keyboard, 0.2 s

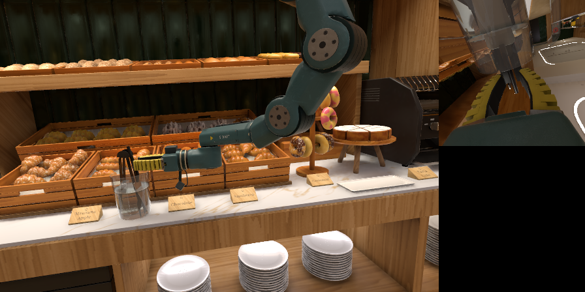R -272 185 753, -100 1 1, -1 0 -100, 30. Base. Camera 361, -1 19 98, 100 6 0

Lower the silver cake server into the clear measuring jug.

> d21 r1 z5
